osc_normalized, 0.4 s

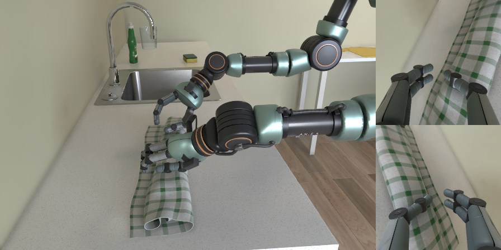R 653 -116 69, 69 42 -59, 73 -37 58, 21, tips 0 -20 145, 12 18 146, -12 18 146. L 669 113 69, 68 -44 -59, -73 -35 -58, 20, tips 0 19 146, 12 -18 147, -12 -18 147. Base. Camera 618 749 453, -4 -91 -41, -100 5 -2

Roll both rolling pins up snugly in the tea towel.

[0.003, 0.000, 0.002, 0.000, 0.000, 0.000, 0.67, 0.000, 0.000, 0.000, 0.000, 0.000, 0.000, 0.000, 0.000, 0.000, 0.000, 0.000, 0.000, 0.000, 0.000, 0.000, 0.68, 0.000, 0.000, 0.000, 0.000, 0.000, 0.000, 0.000, 0.000, 0.000, 0.000, 0.000, 0.000]
